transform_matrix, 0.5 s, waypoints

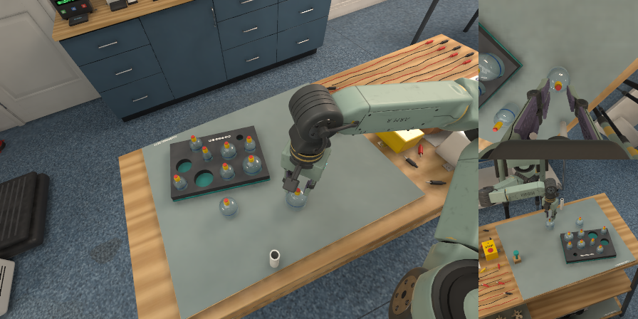R 529 98 109, 0 0 -100, -70 -71 0, 31. Base. Camera 296 252 624, 57 -5 -82, -25 -96 -11
matrix: 0.709 -0.705 0.000 0.529 -0.705 -0.709 -0.002 0.098 0.001 0.002 -1.000 0.109; gripper: 0.031
base: 0.000 0.000 0.000

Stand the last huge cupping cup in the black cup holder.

matrix: 0.709 -0.705 0.000 0.529 -0.705 -0.709 -0.001 0.098 0.000 0.001 -1.000 0.088
